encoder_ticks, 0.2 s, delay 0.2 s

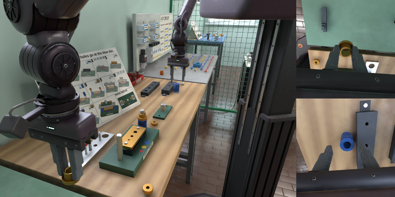R joints 68 120 -139 113 -22 -10 12, 52 -488 81, 0 0 -100, 85 -52 0, 52. L joints 90 38 -122 84 -58 3 16, 508 237 147, 0 0 -100, 85 -52 0, 23. Torso joints 889. Base. Camera 422 571 427, -17 -90 -39, -98 19 0
2826,3417,468,3332,1794,1931,2180,52,3075,2477,661,3008,1386,2083,2229,23,889,0,0,2048

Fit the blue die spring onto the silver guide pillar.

2797,3264,378,3261,1932,1937,2264,12,3072,2476,660,3006,1390,2082,2228,0,892,0,0,2048
